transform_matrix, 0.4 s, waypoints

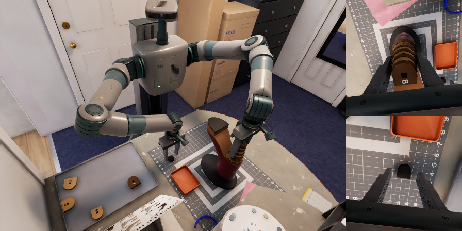R 469 -177 42, 0 0 -100, 4 -100 0, 58. L 705 8 242, -1 0 -100, 4 -100 0, 54. Base. Camera 952 -505 909, -59 40 -70, 52 85 4
right matrix: 0.999 0.040 -0.005 0.469 0.040 -0.999 0.004 -0.177 -0.004 -0.004 -1.000 0.042; gripper: 0.058
left matrix: 0.999 0.040 -0.009 0.705 0.040 -0.999 -0.002 0.008 -0.009 0.002 -1.000 0.242; gripper: 0.054
base: 0.000 0.000 0.000

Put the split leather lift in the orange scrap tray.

right matrix: 0.999 0.041 -0.006 0.511 0.041 -0.999 0.004 -0.165 -0.005 -0.004 -1.000 0.170
left matrix: 0.999 0.039 -0.003 0.702 0.039 -0.999 0.003 0.017 -0.003 -0.004 -1.000 0.345; gripper: 0.044
